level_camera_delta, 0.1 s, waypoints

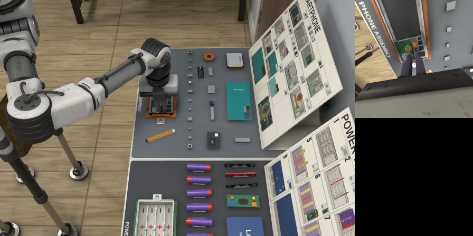R -85 908 751, 0 100 0, 100 0 -2, 10. Base. Camera 936, -3 79 61, 100 4 0

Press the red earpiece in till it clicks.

R500509499500501500500 B500500500
